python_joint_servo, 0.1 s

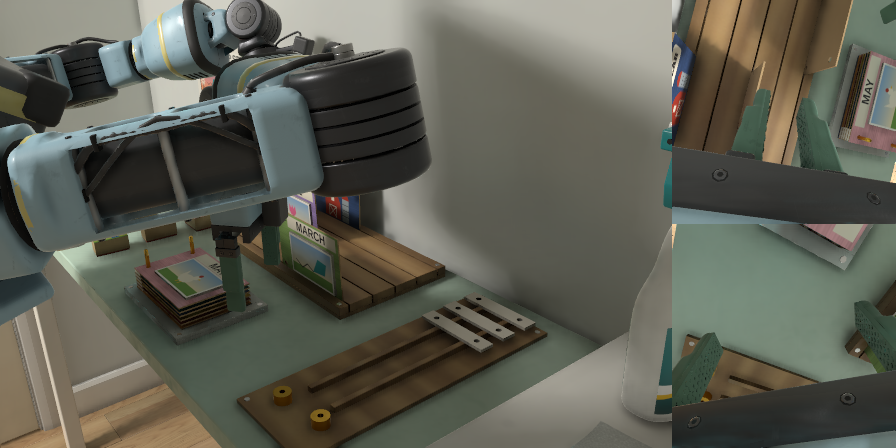R joints 135 38 -105 125 -85 78 -44, 404 -134 870, 1 1 -100, 77 63 1, 110. L joints 114 27 -69 77 104 -86 146, 582 71 950, -10 -51 -85, -99 -6 15, 24. Torso joints 348. Base. Camera 40 -853 1278, 52 76 -39, 81 -58 -5
right.servo_j([2.352, 0.665, -1.834, 2.188, -1.490, 1.359, -0.764])
right.gripper.move(0.110)
left.servo_j([1.982, 0.469, -1.196, 1.352, 1.815, -1.506, 2.553])
left.gripper.move(0.024)
torso.move(0.348)
base.move(0.000, 0.000, 0.000)

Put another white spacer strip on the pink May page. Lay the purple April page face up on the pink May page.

right.servo_j([2.365, 0.792, -1.849, 2.190, -1.493, 1.384, -1.053])
left.servo_j([1.966, 0.472, -1.212, 1.384, 1.725, -1.434, 2.477])
torso.move(0.346)
